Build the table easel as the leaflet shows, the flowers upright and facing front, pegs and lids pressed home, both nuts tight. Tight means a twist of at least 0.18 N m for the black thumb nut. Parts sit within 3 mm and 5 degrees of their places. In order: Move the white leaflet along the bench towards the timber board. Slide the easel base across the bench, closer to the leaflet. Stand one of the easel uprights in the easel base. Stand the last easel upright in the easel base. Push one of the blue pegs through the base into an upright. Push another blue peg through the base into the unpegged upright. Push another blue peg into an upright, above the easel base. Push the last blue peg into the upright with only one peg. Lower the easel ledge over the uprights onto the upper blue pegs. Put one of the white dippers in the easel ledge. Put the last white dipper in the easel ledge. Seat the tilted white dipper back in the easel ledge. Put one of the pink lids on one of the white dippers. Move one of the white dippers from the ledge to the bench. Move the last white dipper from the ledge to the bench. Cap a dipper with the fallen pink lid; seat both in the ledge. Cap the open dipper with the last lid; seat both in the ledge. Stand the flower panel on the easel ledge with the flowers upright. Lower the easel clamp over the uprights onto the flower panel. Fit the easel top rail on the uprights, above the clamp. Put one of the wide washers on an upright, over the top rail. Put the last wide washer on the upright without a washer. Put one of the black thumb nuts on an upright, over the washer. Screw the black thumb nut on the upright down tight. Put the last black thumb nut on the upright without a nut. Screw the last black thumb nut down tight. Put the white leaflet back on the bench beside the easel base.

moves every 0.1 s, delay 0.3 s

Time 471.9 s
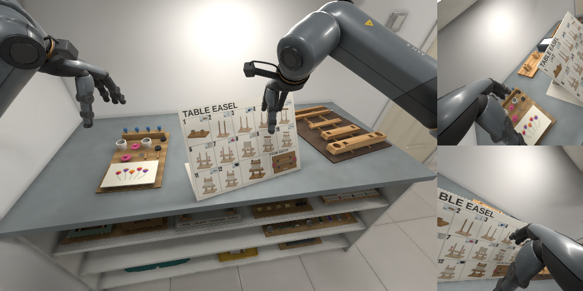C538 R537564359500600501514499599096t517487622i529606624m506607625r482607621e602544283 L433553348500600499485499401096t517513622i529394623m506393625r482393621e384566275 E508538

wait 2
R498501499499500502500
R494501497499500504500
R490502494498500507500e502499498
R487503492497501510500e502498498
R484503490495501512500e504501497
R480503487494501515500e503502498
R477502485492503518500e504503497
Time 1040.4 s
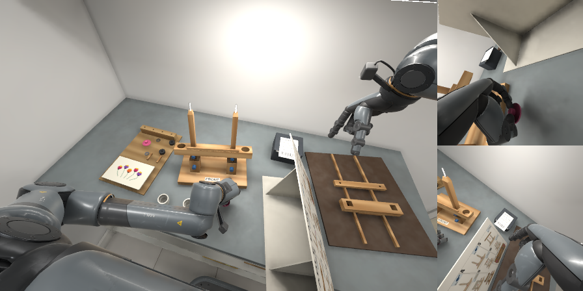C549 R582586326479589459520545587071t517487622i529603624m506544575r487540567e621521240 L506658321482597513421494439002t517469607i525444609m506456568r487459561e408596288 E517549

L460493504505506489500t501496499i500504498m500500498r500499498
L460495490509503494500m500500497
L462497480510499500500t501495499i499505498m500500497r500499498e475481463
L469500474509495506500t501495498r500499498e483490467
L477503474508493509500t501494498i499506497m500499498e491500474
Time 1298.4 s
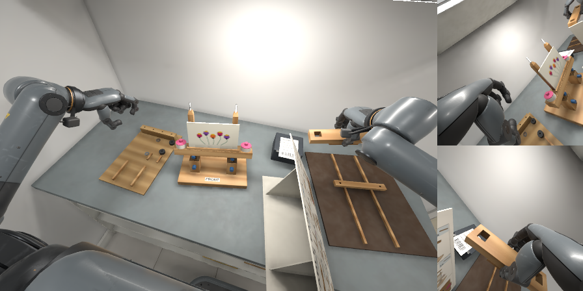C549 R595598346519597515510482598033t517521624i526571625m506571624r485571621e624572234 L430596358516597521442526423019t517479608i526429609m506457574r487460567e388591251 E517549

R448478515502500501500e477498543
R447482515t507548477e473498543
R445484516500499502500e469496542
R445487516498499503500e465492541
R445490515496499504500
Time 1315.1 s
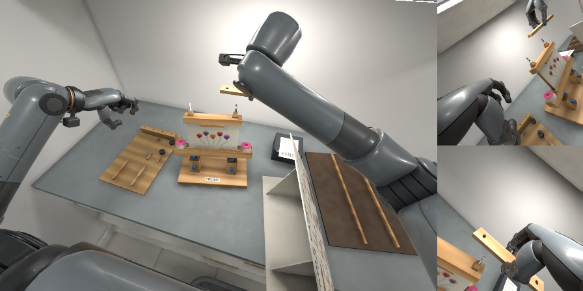C549 R523575366501599510515490598017t517529623i525563624m506562625r486560621e585571283 L430596358516597521442526423019t517479608i526429609m506457574r487460567e388591251 E517549

R466518505488493501500e474474508
R479516502491495501500e481486504
R491511501495497501500
R498506500498499501500
hold
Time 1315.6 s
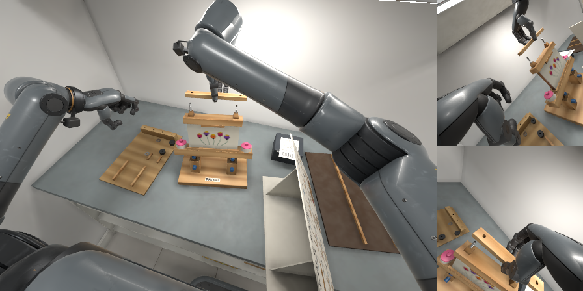C549 R499582370500599486505514599017t517529623i525563624m506562625r486560621e563557292 L430596358516597521442526423019t517479608i526429609m506457574r487460567e389591251 E517549

hold
hold
hold
R501501501499498501500
R501503501499497502500
R501504500499497502500
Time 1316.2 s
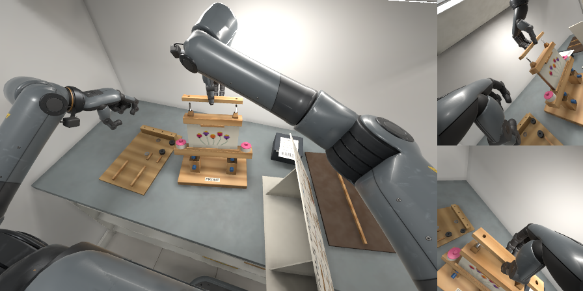C549 R497584370499599483503517598017t517529623i525563624m506562625r486560621e560556292 L430596358516597521442526423019t517479608i526429609m506457574r487460567e388591251 E517549

R501504499
Rt504544477m500486494
R500501500
hold
hold
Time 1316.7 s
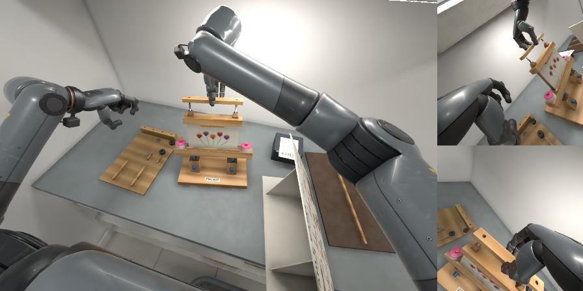C549 R497585370498598481499519598017t517529623i525563624m506562625r486560621e561557292 L430596358516597521442526423019t517479608i526429609m506457574r487460567e388591251 E517549

hold
R500500499
R499500499501500499500
R499502500
R499503500
R500504499
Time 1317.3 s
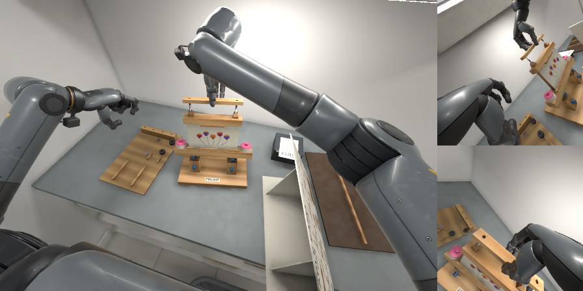C549 R497586370498598481499519598017t516529623i525563624m506562625r486561621e561557292 L430596358516597521442526423019t517479608i526429609m506457574r487460567e388591251 E517549

R501504498
R501506498
R500506499
R500505499
R500503499
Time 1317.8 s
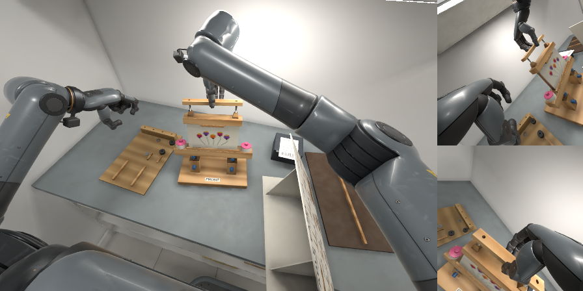C549 R497587370499598482499518598017t516529623i525563624m506562625r486561621e561558292 L430596358516597521442526423019t517479608i526429609m506457574r487460567e388591251 E517549

R500500500
hold
hold
R500501499
R500502499
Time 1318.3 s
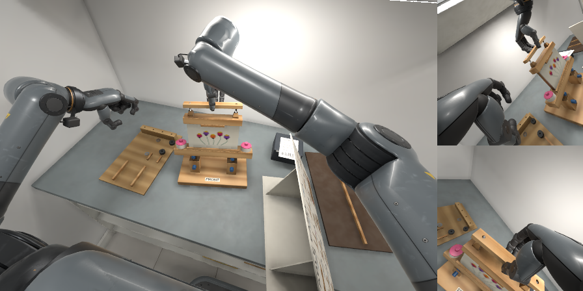C549 R497589370499598482499518598018t516529623i525563624m506562625r486561621e562559292 L430596358516597521442526423019t517479608i526429609m506457574r487460567e388591251 E517549

R501504499500501501500
R501506499
R501506499500501501500
R500506499t506544477
R500505499
R500504499
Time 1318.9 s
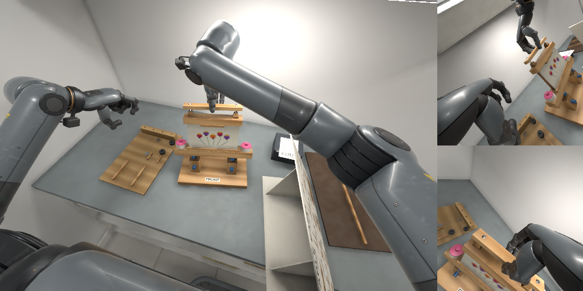C549 R497591369498598482500518598018t516529623i525563624m506562625r486561621e562561291 L430596358516597521442526423019t517479608i526429609m506457574r487460567e388591251 E517549

hold
R500501499
hold
hold
R500501500500501500500t504535486i498480493m500489496r500493497
Rt501513497i499493498m500496499r500498499
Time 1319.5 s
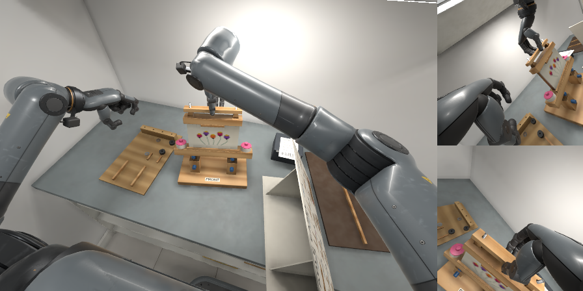C549 R497593369497598482500518598018t516529623i525563624m506562625r486561621e563562291 L430596358516597521442526423019t517479608i526429609m506457574r487460567e388591251 E517549

R500501499500500500500t500499500i500501500m500501500r500501500
Ri500502500
Rt500499500i500502500m500502500r500502500
R500501500t500499500i500502500m500502500r500502500
Rt500495500i501505500m500506500r499507500
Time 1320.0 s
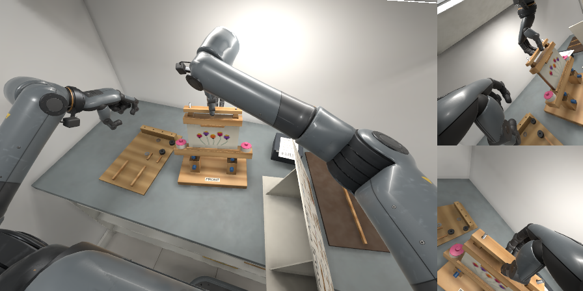C549 R497593369497598483501517598021t516526624i525564625m506563625r486562621e563562291 L430596358516597521442526423019t517479608i526429609m506457574r487460567e388591251 E517549

Rt500493500i501509500m500508500r499509500
Rt501495500i501506500
Rt501499500i500502500
hold
Rt500501500r500501500
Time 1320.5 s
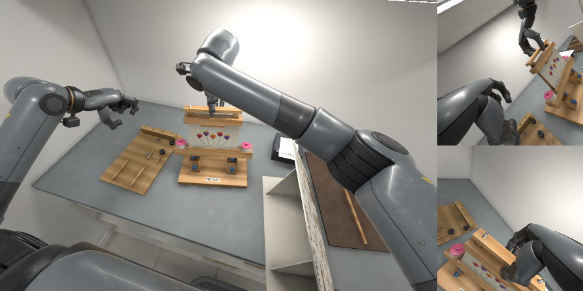C549 R497594369497598482501518598034t516521623i526572625m506571625r485570621e563562291 L430596358516597521442526423019t517479608i526429609m506457574r487460567e388591251 E517549

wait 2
R500498500 L500504503498499501500
R501496500 L500510507495497502500
R501491501 L500520514492495503500
R503485502501499500500 L500530521489492505500
R509480500503497501500 L499538524487489507500
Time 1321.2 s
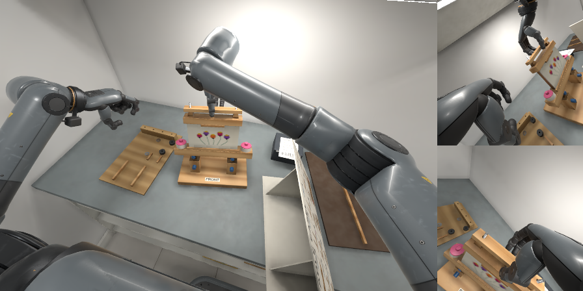C549 R497593369497598482501518598035t517521623i526572625m506573625r485573621e563562291 L430597359515597519443524422019t517479608i526429609m506457574r487460567e388591252 E517549

R519477497505494502500t500501500r500499500 L498543525487487508500
R532478492507489503500 L496546523490485508500
R542482489509486504500e552511484 L494547519493484508500
R549488487510485505500e556515477 L492548514498484507500
R552494487509485506500e554517471 L489549510502485505500
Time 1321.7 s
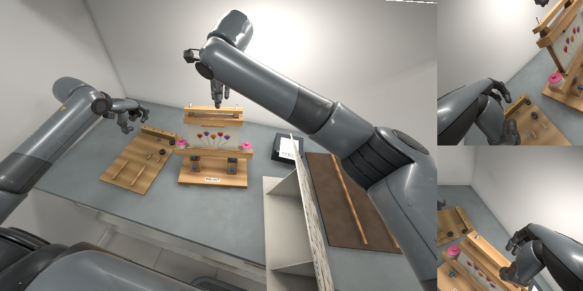C549 R503583368496599488493512599035t517521623i526572625m506573625r485572621e568561290 L429617370502600498458499409019t517479608i526429609m506457574r487460567e388586265 E517549

R552502489507487506500 L484549506503488502500
R552509491505488505500 L480548505504491499500
R552515492505489504500 L479544504504494497500
R552518493505491503500 L481537502503497495500
R551520492506491501500 L486525501502499496500
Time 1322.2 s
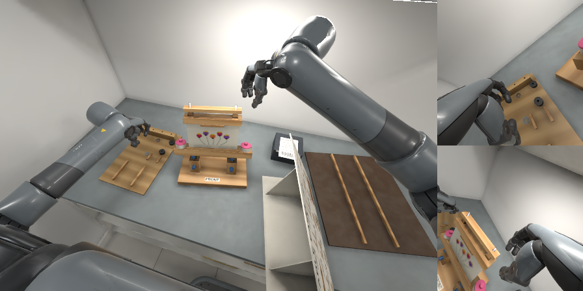C549 R529580363488599503467493594034t517522623i526572625m506573625r485572621e596569277 L422643377495600495483494402019t517479608i526429609m506457574r487460567e394593270 E517549

R549521492508491500500 L491515500501500498500
R543520492509491499500 L496506500501500499500
R536519493509492498500 L499501500
R525514496507494498500
R515508498504497499500
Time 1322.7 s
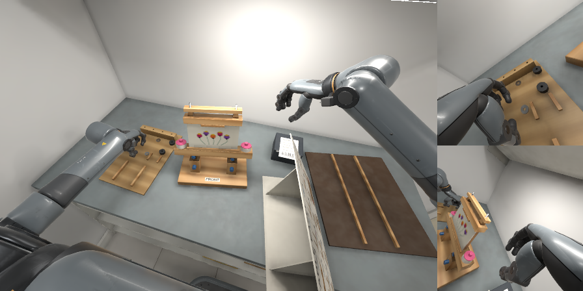C549 R557590358484598513451480585034t517522623i526572625m506573625r485572621e612577257 L414658378501600498487498401019t517479608i526429609m506457574r487460567e397598267 E517549

R507504499502498499500
hold
hold
hold
L502502501
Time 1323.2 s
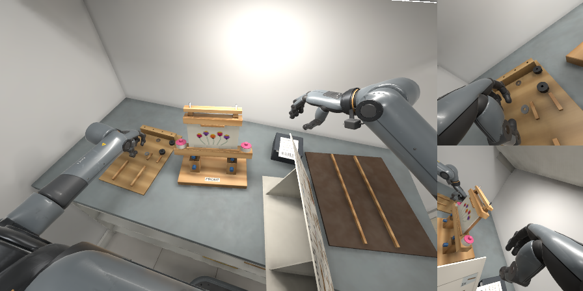C549 R567596357485597521443474578034t517522623i526572625m506573625r485572621e616580247 L414658378502600499487499401019t517479608i526429609m506457574r487460567e397598267 E517549

L504505502
L507509503
L510512504
L510514504
L508515503
L504514502
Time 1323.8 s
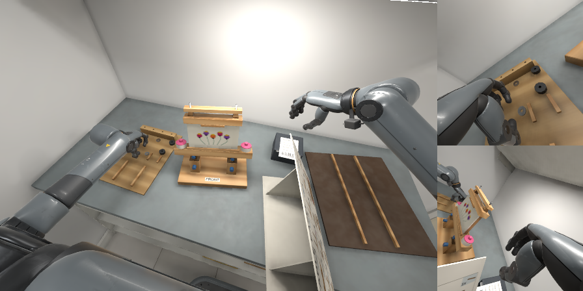C549 R567596357485597521443474578034t517522623i526572625m506573625r485572621e616580247 L417661379502600499487499401019t517479608i526429609m506457574r487460567e399599268 E517549

L502512500
L500508500
L500504500
L499502500
hold
